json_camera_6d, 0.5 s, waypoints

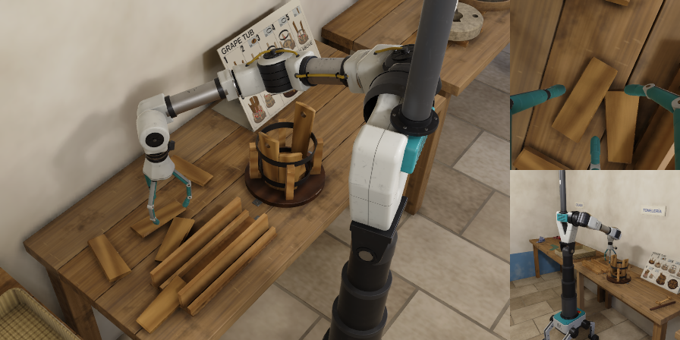R -257 105 1865, 1 70 71, 66 53 -53, 98, tips 0 -56 200, 48 28 200, -48 28 200. Base. Camera 1459, 0 -70 -71
{"arm": {"position": [-0.257, 0.105, 1.865], "rotation": [0.751, -0.473, 0.461, 0.660, 0.530, -0.532], "gripper": 0.098, "thumb": [0.000, -0.056, 0.200], "index": [0.048, 0.028, 0.200], "middle": [-0.048, 0.028, 0.200]}, "base": [0.000, 0.000, 0.000]}

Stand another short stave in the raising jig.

{"arm": {"position": [-0.258, 0.143, 1.901], "rotation": [0.747, -0.473, 0.468, 0.665, 0.528, -0.527], "gripper": 0.099, "thumb": [0.000, -0.056, 0.200], "index": [0.047, 0.028, 0.200], "middle": [-0.047, 0.028, 0.200]}, "base": [0.000, 0.000, 0.000]}
